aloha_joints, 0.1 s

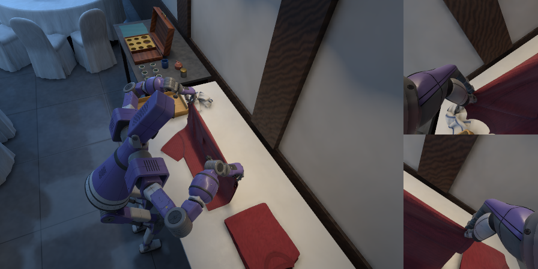R joints 7 105 38 123 73 -59 51, 509 -305 261, 20 0 -98, 98 -1 20, 0, tips 16 37 125, 22 51 126, 9 53 126, -12 47 122. L joints 98 77 -42 122 67 -78 41, 511 310 261, 20 0 -98, -98 0 -20, 0, tips 16 -38 125, 21 -53 126, 7 -53 126, -13 -48 122. Torso joints 380. Base. Camera 15 -905 1416, 29 60 -75, 92 -39 4
[1.706, 1.338, -0.737, 2.132, 1.171, -1.366, 0.723, 0.00, 0.016, -0.038, 0.125, 0.021, -0.053, 0.126, 0.007, -0.053, 0.126, -0.013, -0.048, 0.122, 0.114, 1.835, 0.666, 2.150, 1.281, -1.033, 0.897, 0.00, 0.016, 0.037, 0.125, 0.022, 0.051, 0.126, 0.009, 0.053, 0.126, -0.012, 0.047, 0.122, 0.380, 0.000, 0.000, 0.000]

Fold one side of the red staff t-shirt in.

[1.692, 1.294, -0.754, 2.081, 1.140, -1.359, 0.704, 0.00, 0.021, -0.083, 0.099, 0.018, -0.026, 0.112, 0.005, -0.038, 0.118, -0.012, -0.047, 0.122, 0.058, 1.881, 0.655, 2.100, 1.276, -0.968, 0.908, 0.00, 0.021, 0.081, 0.100, 0.018, 0.024, 0.112, 0.005, 0.039, 0.118, -0.012, 0.047, 0.122, 0.380, 0.000, 0.000, 0.000]
